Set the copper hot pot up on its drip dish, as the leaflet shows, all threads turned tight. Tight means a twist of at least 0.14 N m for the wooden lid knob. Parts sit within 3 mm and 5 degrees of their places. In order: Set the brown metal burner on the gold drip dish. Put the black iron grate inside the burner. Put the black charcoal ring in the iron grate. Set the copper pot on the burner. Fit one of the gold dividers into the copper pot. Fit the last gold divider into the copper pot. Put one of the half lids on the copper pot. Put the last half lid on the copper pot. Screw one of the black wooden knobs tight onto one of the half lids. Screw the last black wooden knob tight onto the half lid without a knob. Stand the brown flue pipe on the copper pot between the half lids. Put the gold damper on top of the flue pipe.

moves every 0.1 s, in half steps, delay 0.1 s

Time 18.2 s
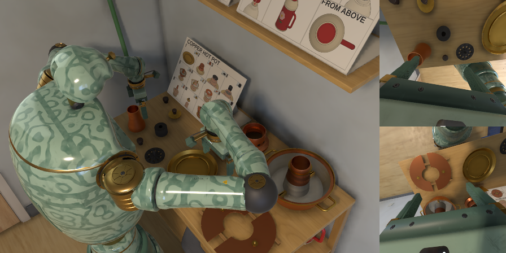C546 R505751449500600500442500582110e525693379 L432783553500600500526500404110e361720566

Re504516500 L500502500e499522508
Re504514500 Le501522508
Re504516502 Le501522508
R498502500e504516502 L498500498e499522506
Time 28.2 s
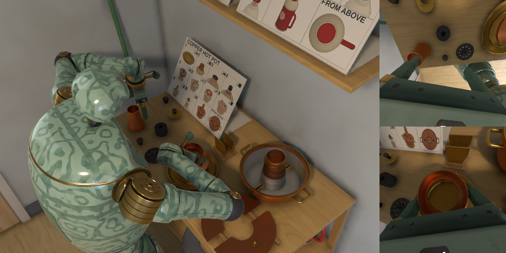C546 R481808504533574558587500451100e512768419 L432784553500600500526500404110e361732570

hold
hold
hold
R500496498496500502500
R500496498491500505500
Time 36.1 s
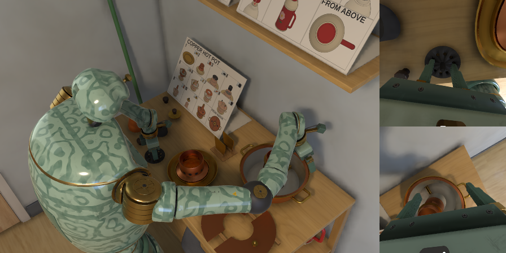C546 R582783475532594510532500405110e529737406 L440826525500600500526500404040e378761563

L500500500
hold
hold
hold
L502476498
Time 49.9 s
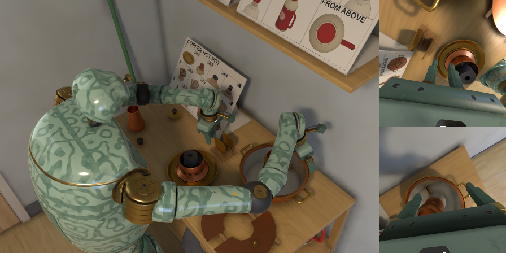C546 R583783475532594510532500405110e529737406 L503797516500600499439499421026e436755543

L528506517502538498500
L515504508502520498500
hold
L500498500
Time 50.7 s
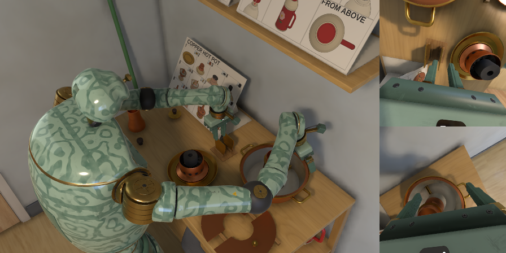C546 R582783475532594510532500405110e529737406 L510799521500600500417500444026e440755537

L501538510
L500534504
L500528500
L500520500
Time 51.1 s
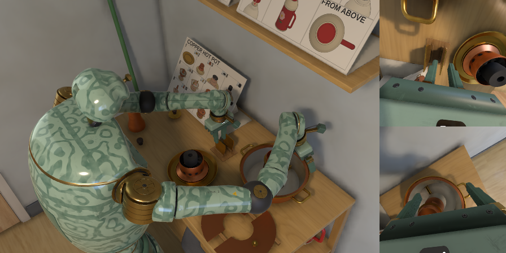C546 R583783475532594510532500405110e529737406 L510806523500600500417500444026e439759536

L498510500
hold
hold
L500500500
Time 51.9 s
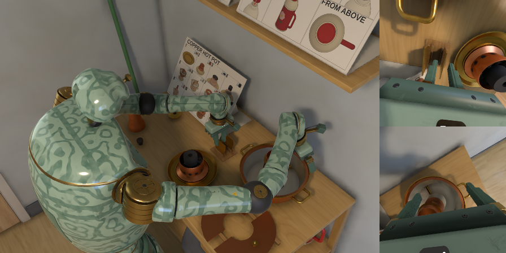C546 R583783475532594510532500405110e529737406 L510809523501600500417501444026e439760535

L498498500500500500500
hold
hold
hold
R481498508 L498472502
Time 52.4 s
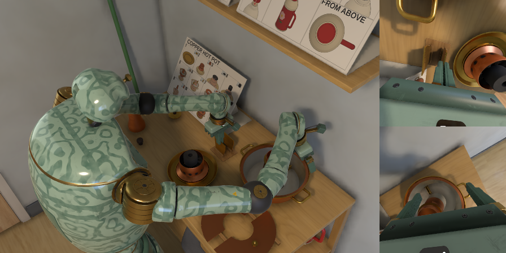C546 R583783475532594510532500405110e529737406 L510809523501600500418500443002e439760535

R462498518502498500500 L493448505500502500500
R445498526502496498500 L471442525500516500500
R434496531500496498500 L444448546500530500500
R436496533 L429460558500538500500
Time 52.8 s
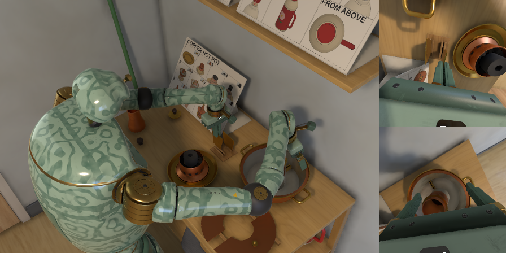C546 R573783479532594512534500406110e529738405 L506799526501600500413501450002e437757540

R442498528500496500500 L422468563500542502500
R457500519 L420472565502542502500
R475500511 L422472565502542502500e430494550
R487498507 L420472565500544502500e428494544
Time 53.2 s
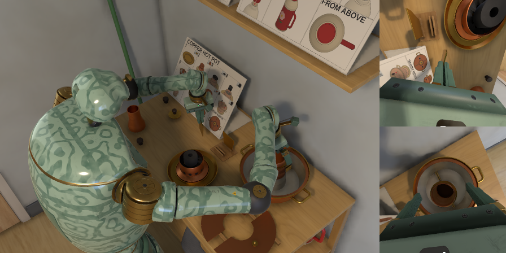C546 R563782484533594513536500407110e529738407 L489793540501600500402501479002e422756554

L420470565500544502500e427490542
R498498500 L420472565502542502500e425478542
L422472565502542502500e421468541
L420470565500542502500e420472531
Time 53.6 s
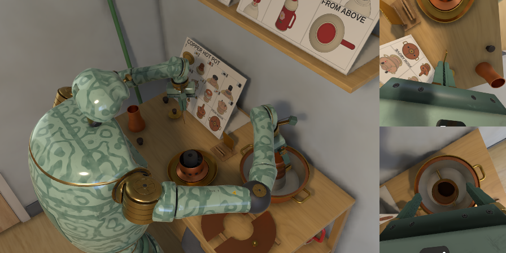C546 R562782485532594513536500407110e529738407 L472787554501600500401501511002e405754564

L420470565500542502500e421478523
L422472565500542502500e421470521
L426472562500540500500e426470515
L438476551502534500500
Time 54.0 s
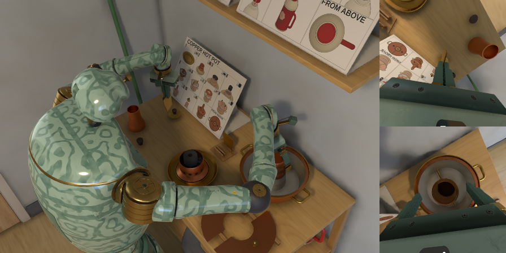C546 R562782485532594513536500407110e529738407 L455781569500600500409500542002e388748569

L451482539502526502500
L471490523500516502500
L484494512500508500500
L493496505
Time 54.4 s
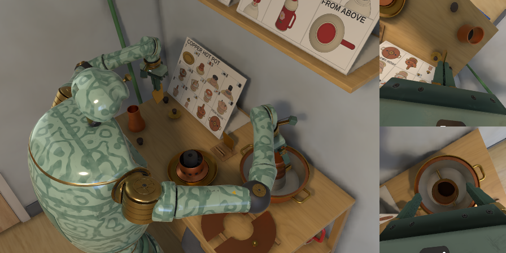C546 R562782485532594513536500407110e529738407 L446778576500600500418500557002e378744570

hold
hold
hold
R498520498
R498540498
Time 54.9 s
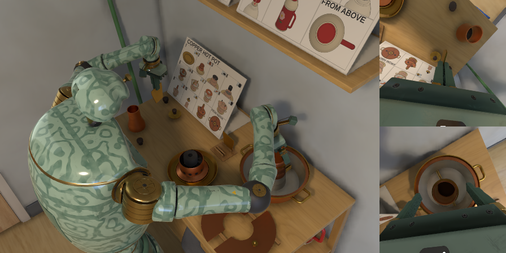C546 R562782485532594513536500407110e529738407 L446777577500600500418500557002e377744570

R500550498
R500550500
R498546498
R498542498500502500500
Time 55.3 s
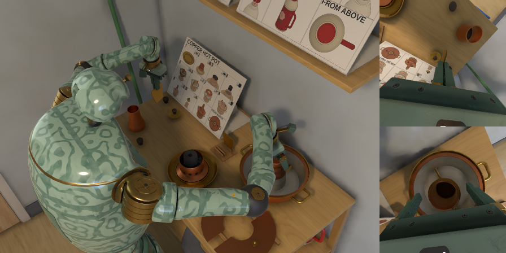C546 R562792485532594513536500407110e527743407 L446777576500600500418500557002e377744570

R500534500
R500526500
hold
R498502500
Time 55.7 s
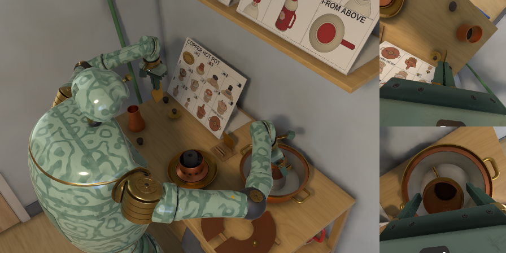C546 R562800484532594512535500406110e526747408 L446777577500600500418500557002e377744570

hold
hold
R498498500500500500460
R498498498500500500460
R500498498500500500460
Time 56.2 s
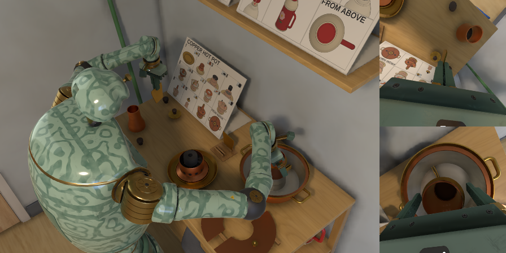C546 R562801485532594512535500406101e526747408 L446777576500600500418500557002e377744570

R500500500500498500490
R500500500500500500490
R500500500500500500490
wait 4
R494474501
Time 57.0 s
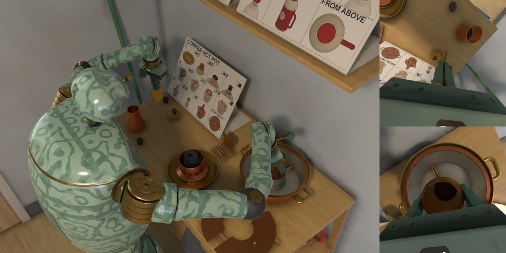C546 R562801484532594512536500407082e526747408 L446777576500600500418500557002e377744570

R486448502
R467426510502496498500
R444418516502492498500
R434424516502490500500
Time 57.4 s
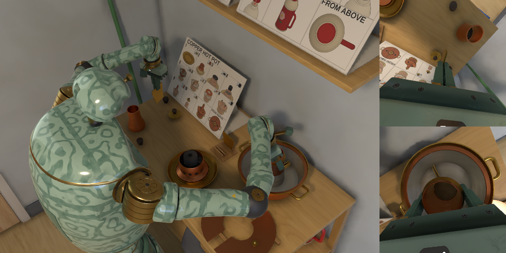C546 R558793485532594512536499407082e527744407 L446777577500600500418500557002e377744570

R433432518502490498500
R433438518504490498500
R431438518504490498500
R427444520502490498500
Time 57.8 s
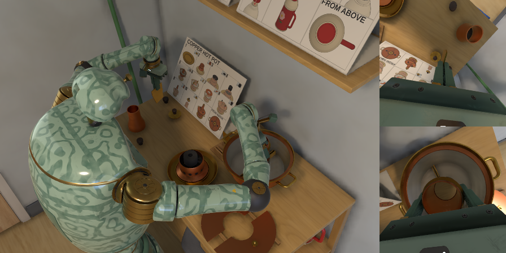C546 R544781489530594514543499409082e529738409 L446777577500600500418500557002e377744570

R423450521502490498500
R421460521502490500500
R419468521502490500500
R415474522502490498500
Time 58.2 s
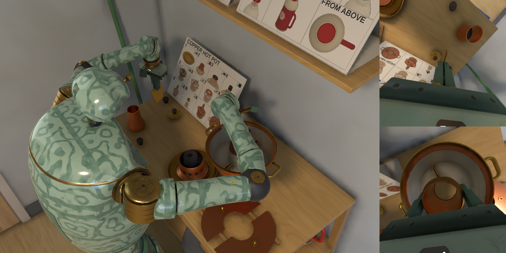C546 R528773493529594515548499412082e529732414 L446777577500600500418500557002e377744570

R415476522502488498500
R415480520502488500500
R415484518502488500500
R415484520502488500500e482492548
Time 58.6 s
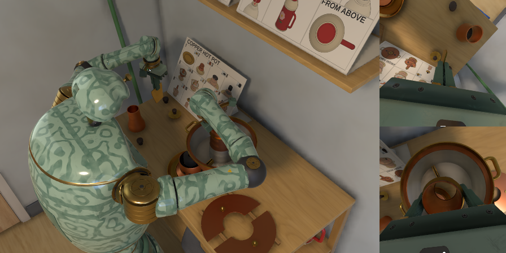C546 R510770497528594518555500416082e527728423 L446777577500600500418500557002e377744570

R415488520500488500500e478494554
R417494521500490500500e476490552
R420498517500490500500e476488548
R436496513500492500500e479492538
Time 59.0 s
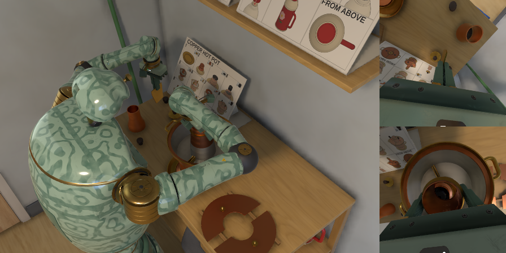C546 R492769502527594521561500421082e522726434 L446777577500600500418500557002e377744570

R455496509500494500500e485494526
R477494503e492494513
Re500496502 L498498498
Re502494498
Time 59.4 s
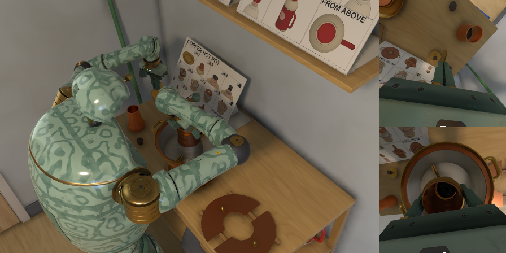C546 R482770504526594522565500424082e518726441 L446778577500600500418500557002e377744570

hold
hold
R498512496
R499530494
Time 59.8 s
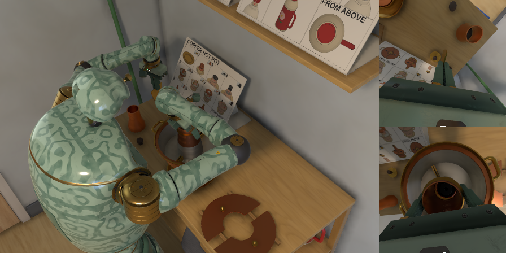C546 R482771504526594522565500424082e518726441 L446777577500600500418500557002e377744570

R497532494
R496522496498500502500
R496514496
R498510496
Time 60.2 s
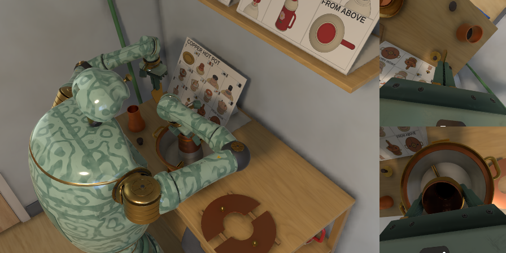C546 R482779504525594522565500424082e518732440 L446777577500600500418500557002e377744570

R498508496
R498506498
R498506498
R498506498
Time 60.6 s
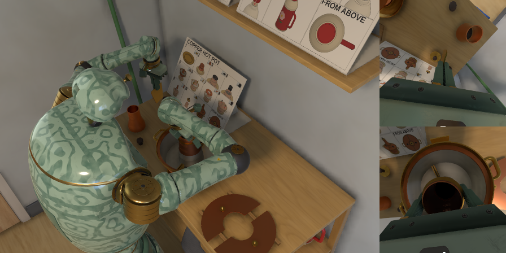C546 R482782503525594522565500424082e518735439 L446777577500600500418500557002e377744570

hold
R496498498
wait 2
R498504498500500500528 L503488478
R498500498 L510478453
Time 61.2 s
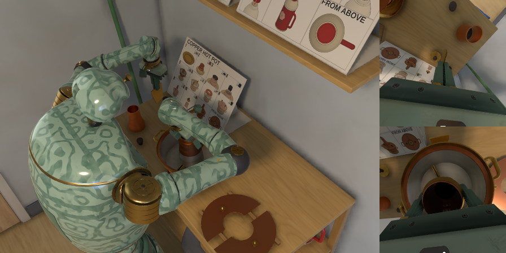C546 R482783504525594521565500424082e518736439 L446778577500600500418500557002e377744570

R498478496 L516468429
R501448494 L520462414
R506426483 L521456404
R514418467498500504500 L522456400e547448510
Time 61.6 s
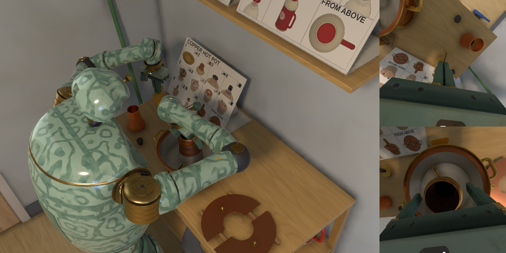C546 R482778503525594522565500424110e518731439 L449771563500600501418500557002e381739572

R529438443495500507500 L524456400e556442506
R542464420493502509500 L524454400
R547490409491502511500 L524456400
R549506407489502511500e534512401 L524456400
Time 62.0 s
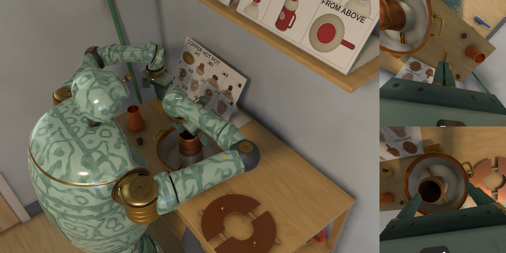C546 R488765492521596519564501423110e525720428 L454762541500600501418500557002e393728573

R547526409489502511500e524530400 L522454400
R544540413489502509500e516538401 L522454400
R542552416491502509500 L524456398
R540558420491502509500 L524462398
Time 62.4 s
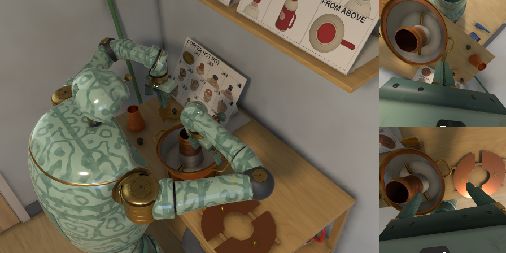C546 R498769472514598512563501423110e531726406 L459753520500600501418499557002e411717569

R539562426491502509500 L524470396
R536568430491502507500 L524482394e585478441
R531576437493502505500 L524508400e579500441
R529582445495500505500 L520536412e569522446
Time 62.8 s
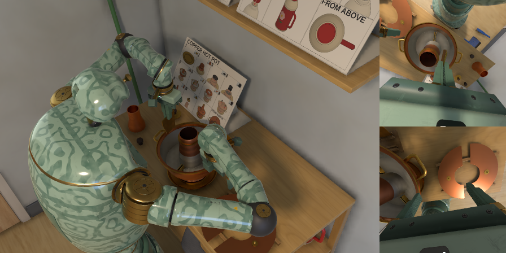C546 R507783456507600506562500422110e529736386 L465747497500600501418499557002e430708558

R526586453495500505500 L513570441
R523586456496502504500 L508594469
R519580462496502504500 L504600484
R516570466498500504500 L501592492e498590496
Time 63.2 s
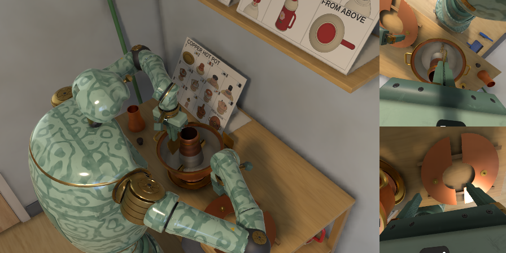C546 R513802445502600502562500421110e523746372 L468761484500600501418499557002e441718550

R513550473 L500572496
R508530483500500500500 L500548498
R503512492 L500522500
L498506500
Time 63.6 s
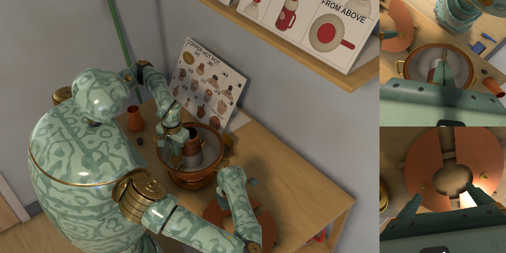C546 R516814439500600501562501421110e520749367 L468777483500600501418500557002e440733549

hold
hold
hold
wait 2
R498500502
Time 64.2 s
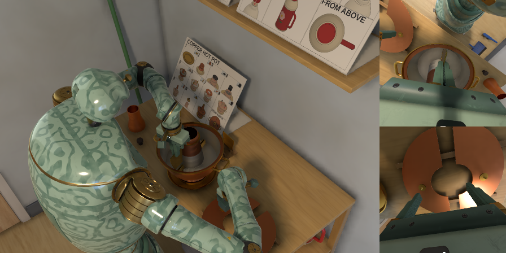C546 R516814439500600501562500421110e519749367 L468778483500600500418500557002e440734549

hold
hold
R500498500
hold
R500498500500500500460 L500500500
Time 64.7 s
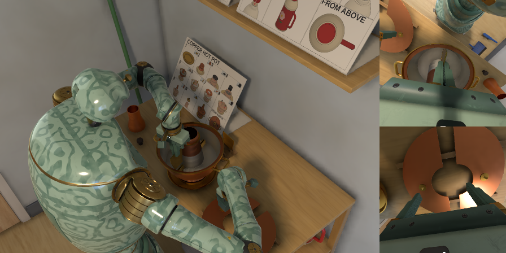C546 R516814439500600501562500421110e519749367 L468778483500600500418500557002e440734549

R498500500500500500460 L501516506498500502500
R498500500500500500460 L500530514
R498500500498500500460 L499530512
R500498500500500500461 L499522506
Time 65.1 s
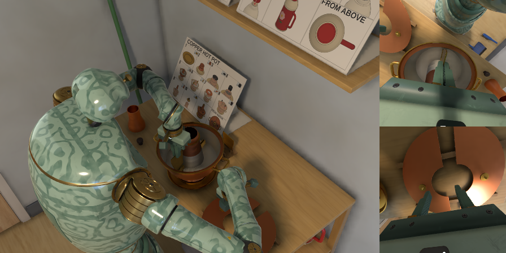C546 R516815439500600501562500421043e519749367 L469782485499600499418500557002e438737550

R500498500 L500518502
R500498500500500500500 L500518500
L500516500
R498500500 L500516500
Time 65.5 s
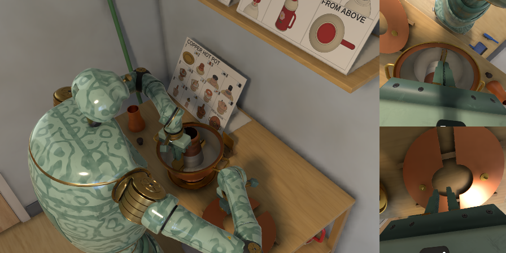C546 R516814439500600501562500421019e520749367 L469787485499600500418500557002e436742550

L500516500e492524497
L500516500e492522497
Le496512500
hold
